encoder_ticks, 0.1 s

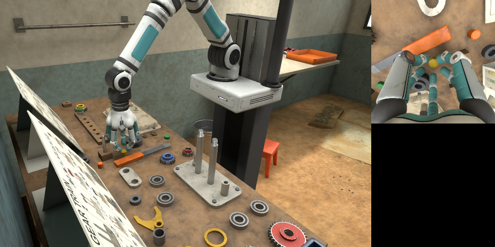R joints -7 35 105 1 39 81, 583 65 44, 0 1 -100, 26 -97 -1, 36, tips 0 -26 147, 24 -8 147, 15 21 147, -15 21 146, -25 -8 147. Torso joints 652. Base. Camera 892 885 572, -52 -73 -45, -82 57 4
1972,2451,3244,2060,2493,2970,36,0,-26,147,24,-8,147,15,21,147,-15,21,146,-25,-8,147,652,0,0,2048

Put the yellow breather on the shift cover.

1975,2459,3242,2060,2486,2967,36,0,-26,147,25,-8,147,15,21,147,-15,21,147,-24,-8,147,652,0,0,2048
